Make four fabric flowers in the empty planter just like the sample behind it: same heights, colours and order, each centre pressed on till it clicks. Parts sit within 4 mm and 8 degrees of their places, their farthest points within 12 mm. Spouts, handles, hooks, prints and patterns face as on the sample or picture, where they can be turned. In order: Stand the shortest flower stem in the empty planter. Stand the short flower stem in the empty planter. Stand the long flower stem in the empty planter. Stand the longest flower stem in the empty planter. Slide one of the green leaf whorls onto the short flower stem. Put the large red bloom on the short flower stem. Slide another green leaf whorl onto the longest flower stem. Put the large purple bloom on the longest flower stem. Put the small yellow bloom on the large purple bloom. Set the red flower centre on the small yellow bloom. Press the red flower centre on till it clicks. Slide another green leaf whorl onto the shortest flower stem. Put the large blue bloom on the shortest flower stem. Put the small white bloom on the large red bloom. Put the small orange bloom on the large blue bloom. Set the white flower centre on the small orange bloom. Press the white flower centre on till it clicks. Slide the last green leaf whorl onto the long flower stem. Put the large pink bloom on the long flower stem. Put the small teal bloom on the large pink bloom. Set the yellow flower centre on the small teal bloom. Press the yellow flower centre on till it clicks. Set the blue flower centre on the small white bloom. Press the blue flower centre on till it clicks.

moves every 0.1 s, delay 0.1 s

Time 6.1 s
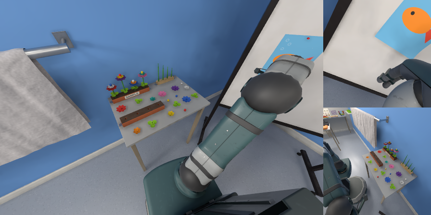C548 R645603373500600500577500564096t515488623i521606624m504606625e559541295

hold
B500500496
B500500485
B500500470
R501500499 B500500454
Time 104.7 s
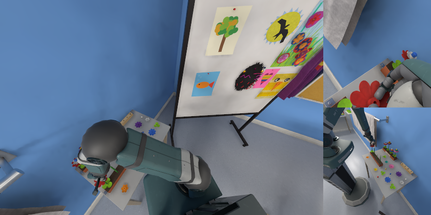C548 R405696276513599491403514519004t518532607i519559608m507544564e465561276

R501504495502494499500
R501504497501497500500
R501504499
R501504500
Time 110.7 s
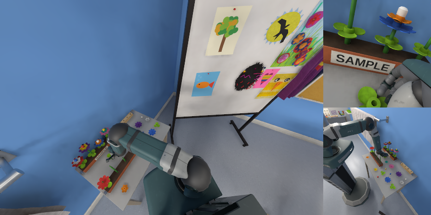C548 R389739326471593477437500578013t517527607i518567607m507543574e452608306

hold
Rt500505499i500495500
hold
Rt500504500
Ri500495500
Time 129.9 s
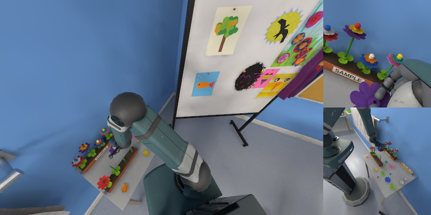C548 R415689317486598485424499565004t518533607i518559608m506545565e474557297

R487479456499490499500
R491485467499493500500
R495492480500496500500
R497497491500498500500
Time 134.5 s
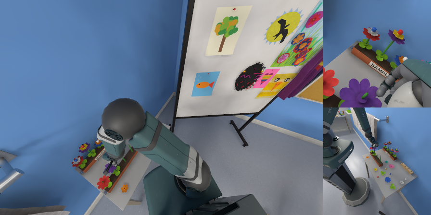C548 R420688297505598481414514550011t518528607i517566608m506544574e475552286

R541524529500512503500
R542529529501513504500
R541532528501513504500
R540533527502513504500
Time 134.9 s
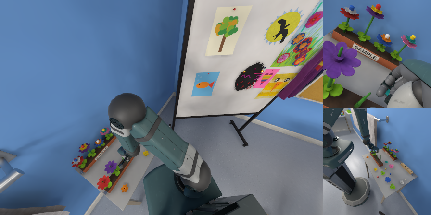C548 R436698308496598481424510564011t518528607i517566608m506544574e474556295

R539535526502513504500
R538537524502513504500
R537539523502513504500
R536540522502513504500
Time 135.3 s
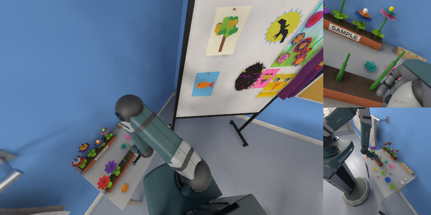C548 R451713318488598485437504577011t518528607i517566608m506544574e469571310

R533541520502512503500
R530540517502510502500
R521532512501507501500
R513522507500504500500
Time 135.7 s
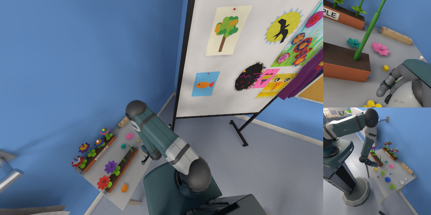C548 R463729325482598489450500587011t518528607i517566608m506544574e469593326

R506511503500502500500
hold
hold
hold
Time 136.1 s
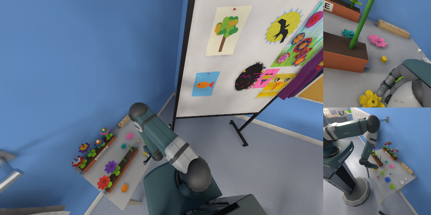C548 R465733326481598490452500588011t518528607i517566608m506544574e471600330

R499502505
R497505509500501500500
R497508509
R498509507
R499509504
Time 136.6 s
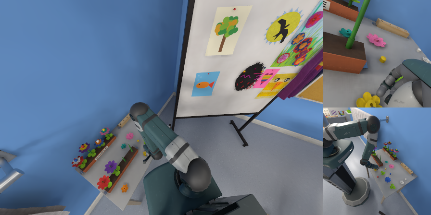C548 R464735329481598490453500588011t518528607i517566608m506544574e471601331

R499508502500500500500
R500507500
R500505500
hold
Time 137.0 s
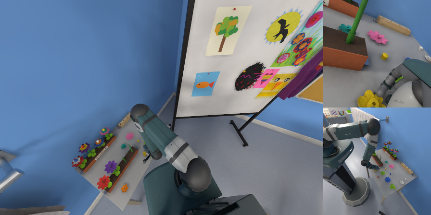C548 R464739330482598490453500588011t518528607i517566608m506544574e471604331

hold
hold
hold
Rt500505500i501495500
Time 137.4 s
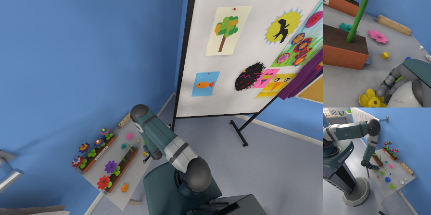C548 R464739330482598490453500588011t518528607i517566608m506544574e471605331

hold
Ri501495500
Ri500495500
Ri500495500
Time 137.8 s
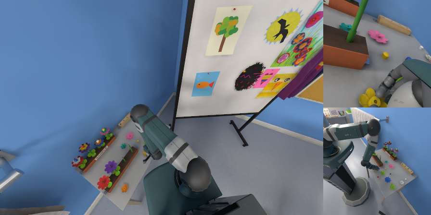C548 R464739330482598490453500588005t518532607i518561608m506544574e471605331

Rt500498499i500499499
Rt500501498i500498498m500500497
hold
Rt501504499i501496499m500500497
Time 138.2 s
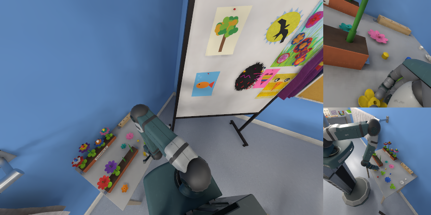C548 R464739330482598490453500588005t517531606i518559608m507544573e471605331

R500494500m500500497
R500486499m500500497
R495474495500497500500t500504498m500500497
R489464489500495500500i500496498m500500497
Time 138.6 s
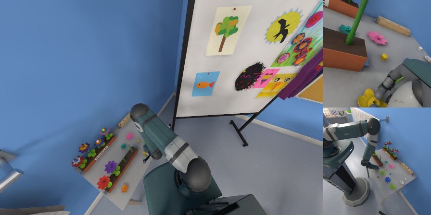C548 R464737330482598490453500588004t518532607i519559608m507544569e471602331

R481458483500492500500m500500497
R476457478500490500500t500502499
R471457476500488500500
R469459476500488500500t500503498
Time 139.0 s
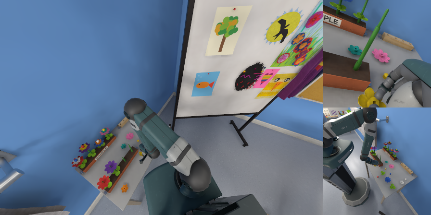C548 R457721324483598489444500583003t518533607i518559608m507544566e469584322

R466460476499488500500t500504498
R465461475499489500500m500501499
R463463475499489500500t500503498
R462464476500489500500
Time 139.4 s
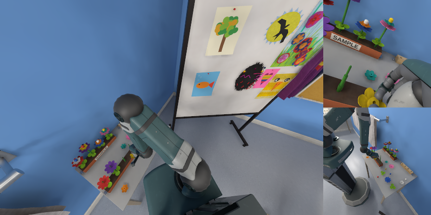C548 R444704315485598486432500573004t518533607i518559608m507544565e471565306

R460465477500489500500
R459466477500490500500
R459469478500491500500
R460472479500492501500
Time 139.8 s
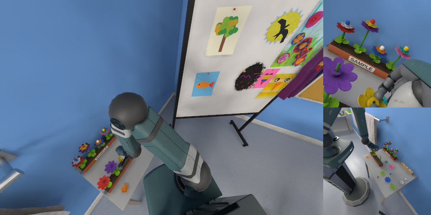C548 R428690306488598484421500562004t518533607i518559608m507545564e477553292

R467480484500494501500
R476488489500496500500
R488495494
Rt500502499i501497499m500499501
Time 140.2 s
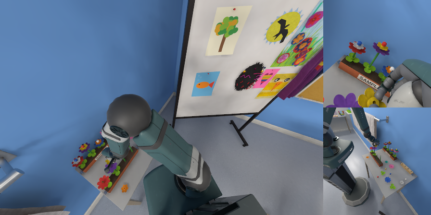C548 R415681299489598483416500554004t518533607i518559608m507545564e479549286

Rm500499502
R500500499500500501500m500499503
hold
hold
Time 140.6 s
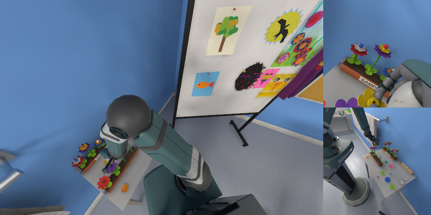C548 R414681298489598483416500553003t518533607i519559608m507544566e479549285

R501501498500499499500
R502501495500497497500
R502502493501495495500
R501502492502494494500
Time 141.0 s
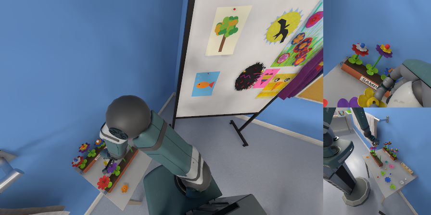C548 R414681297491598483415501552003t518533607i519559608m507544567e479549285

R501502493502493494500
R500502494502493493500
R500502495502492493500
R500503496502492494500
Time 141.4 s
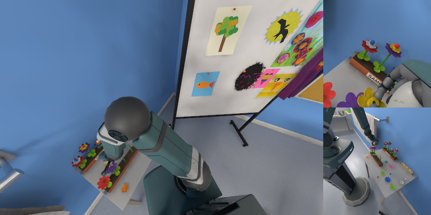C548 R415682295501599485410507544003t518533607i519559608m507544567e479549283

R500503497502494496500
R501504498501496497500
R500504499
R500504499
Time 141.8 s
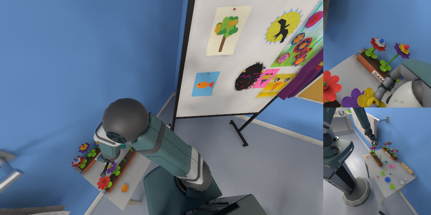C548 R416683294509599488408512536003t518533607i519559608m507544567e478550283

R500504500
R500505500
R500507500
R500510500
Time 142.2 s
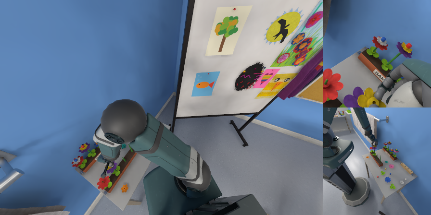C548 R415685294509599488408513536003t518533607i519559608m507544567e476551283

R500511500
R500511500
R501507500
R501503500
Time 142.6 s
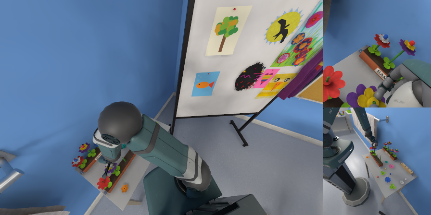C548 R415690293509599488408513536003t518533607i519559608m507544567e473554284

hold
hold
hold
hold
Rt500501499i500498499
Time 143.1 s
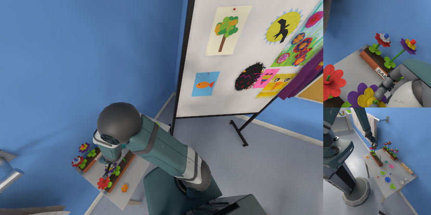C548 R416690293509599488408513536003t518533607i519559608m507544567e473554284

R500500500t500501500i500499500
Rt500498500i500502500
Rt500495501i500504500
Rt499492501i499509500m500500501
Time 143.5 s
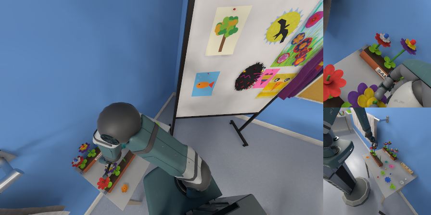C548 R416690293509599488408513536005t518532607i519559608m507544567e473554284

Rt500495500m500500504
Rt500498499m500500505
Rt500501499m500500505
R500497501i500500499
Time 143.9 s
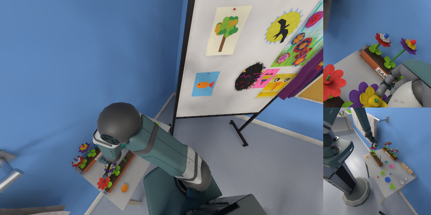C548 R416690293509599488408513536014t518526607i518567608m507543571e473554284

R500491501
R505488504500501500500m500500501
R514490509500503501500
R526497516500506501500
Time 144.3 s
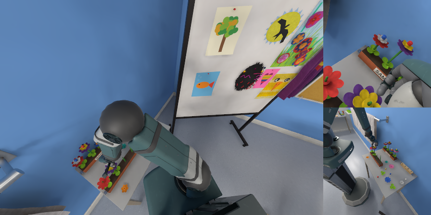C548 R417687295509599488408513537014t517527607i518567608m507543574e475552284

R536506523500509501500
R543514528500512501500
R545520530500513502500
R544522531500514502500
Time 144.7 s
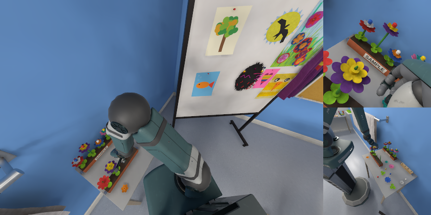C548 R431690304505599487414511549014t517527607i518567608m507543574e479550289

R544524532500515502500
R543525532501515502500
R543526532501516503500
R541527533502516503500
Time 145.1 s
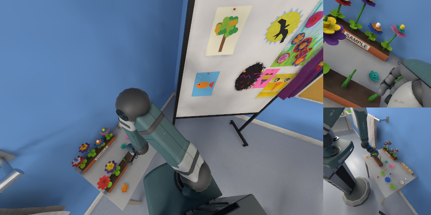C548 R448700315499599487425508566014t517527607i518567608m507543574e477557301

R541528533502517503500
R540529533502517502500
R539529533502517502500
R537530534502517502500
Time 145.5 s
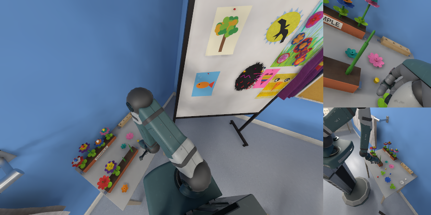C548 R464711328492599490443504582014t517527607i518567608m507543574e478570319

R536532533502516502500
R535533533502516501500
R533533532502514501500
R527530527501512500500
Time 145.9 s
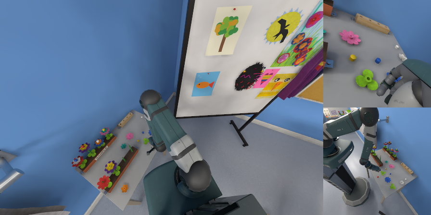C548 R477725341487599494463501593014t517527607i518567608m507543574e485585336

R518524518501508500500
R510515511
R505506505
hold
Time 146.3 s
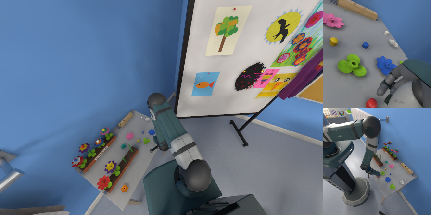C548 R483733348487599496472500596014t517527607i518567608m507543574e491596344

R501499500500500500500
hold
R500502502
R499506506500501500500
R499509509
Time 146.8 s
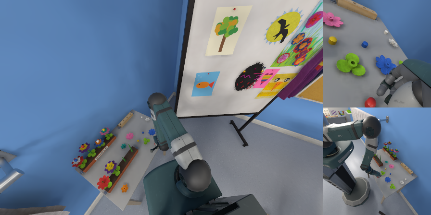C548 R484733348487599496472500596014t517527607i518567608m507543574e492597344

R499511508
R499511506
R500510503
R500508501
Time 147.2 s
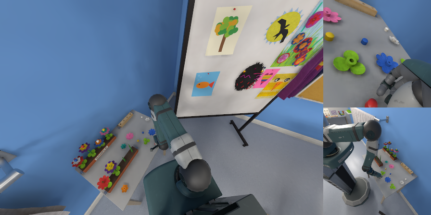C548 R483738351487599496473500596014t517527607i518567608m507543574e492600345

R500506500
R500503500
hold
hold
